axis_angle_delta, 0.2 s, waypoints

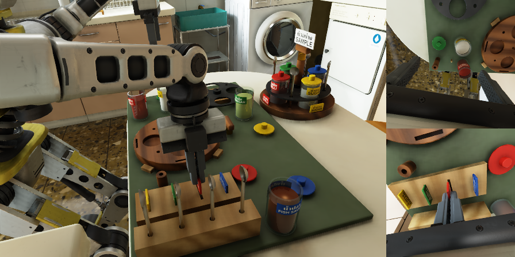R 461 -271 69, 3 -14 -99, 98 19 0, 3. L 373 156 224, 0 0 -100, 0 -100 0, 110. Base. Camera 464 -627 400, -1 85 -53, 100 -5 -8

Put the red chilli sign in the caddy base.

right position: -2.1 2.5 1.9; gripper: 0.0
left position: 0.0 0.0 0.0
base: 0.0 0.0 0.0
